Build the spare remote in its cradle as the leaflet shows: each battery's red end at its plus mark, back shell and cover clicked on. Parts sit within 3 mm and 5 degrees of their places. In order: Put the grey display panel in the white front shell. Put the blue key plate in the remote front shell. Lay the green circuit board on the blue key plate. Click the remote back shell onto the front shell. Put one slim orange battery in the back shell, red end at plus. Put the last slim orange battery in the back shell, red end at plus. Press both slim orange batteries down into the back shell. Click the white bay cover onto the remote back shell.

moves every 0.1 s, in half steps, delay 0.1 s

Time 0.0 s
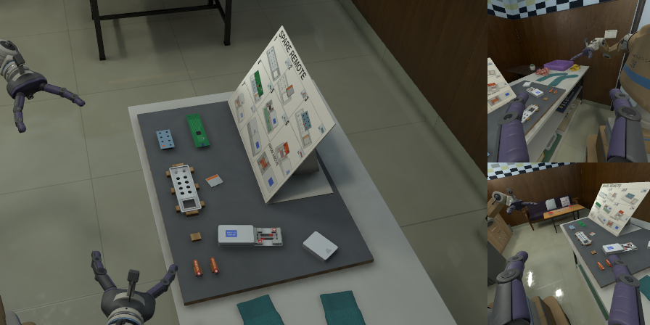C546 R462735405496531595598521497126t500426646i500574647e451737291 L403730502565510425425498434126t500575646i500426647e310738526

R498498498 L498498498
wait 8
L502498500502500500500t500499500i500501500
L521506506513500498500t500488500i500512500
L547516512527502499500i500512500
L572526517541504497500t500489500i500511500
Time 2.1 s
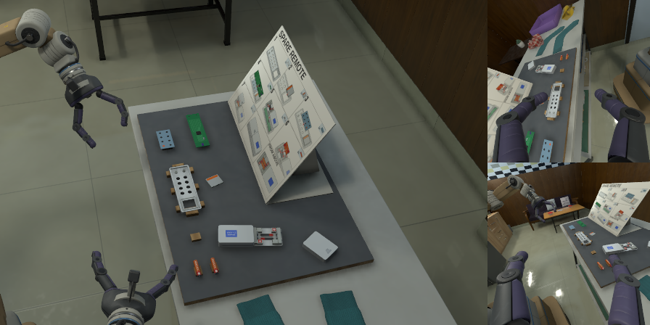C546 R463735405496531595598522497126t500426646i500574647e451737291 L434747507556558440417540461072t500549646i500461642e342715531

Lt500492494i500504493e506494499
Lt500492491i500502496
Lt500492489
Lt500496494i500501498
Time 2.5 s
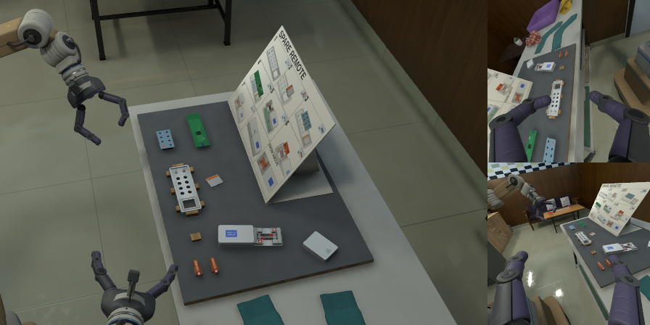C546 R463735405496531595598521497126t500426646i500574647e451737291 L434748507555560442417542463055t500538639i500467632e343713531

Lt500498496
L497496495t500499497
Lt500497496
Lt500497501i500506498
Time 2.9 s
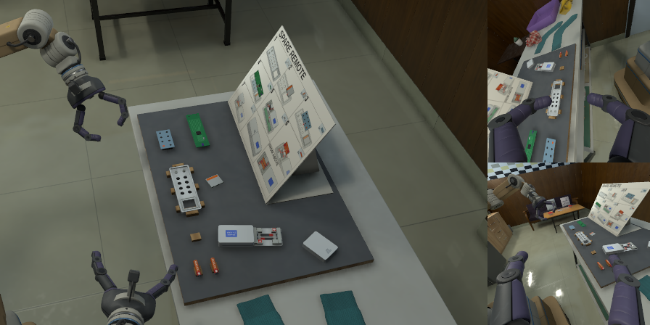C546 R463735405496531595598522497126t500426646i500574647e451737291 L434748507555560442417542463050t500535633i500468631e343713531

L496496497t500501502i500500499
Lt500499500i500501500
Lt500500497i500497501
Lt500499497 B502500498
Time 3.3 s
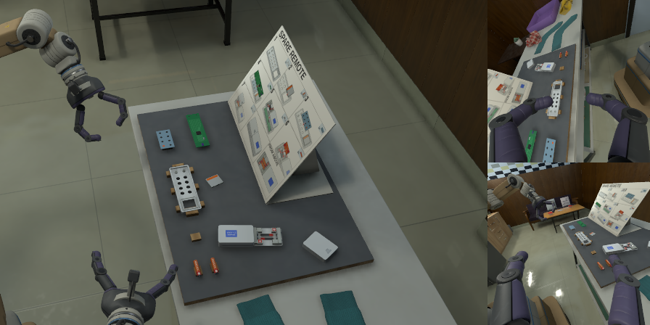C546 R463735405496531595598521497126t500426646i500574647e451737291 L434747507555560442417542463047t500533633i500469630e343713531

B507499494
B515498487
B524497479
B531496473
